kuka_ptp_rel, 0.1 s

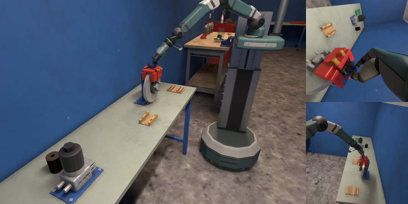R joints 55 58 72 0 -52, 482 -631 312, -18 -57 -80, 96 -28 -1, 6, tips 16 31 124, 15 60 126, 7 45 63. Torso joints 809. Base. Camera 1719 -198 671, -83 -30 -46, -34 94 -1

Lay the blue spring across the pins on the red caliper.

PTP_REL {A1 -0.09, A2 1.22, A3 -1.54, A4 -0.14, A5 -1.36}
GRIP(0.0)
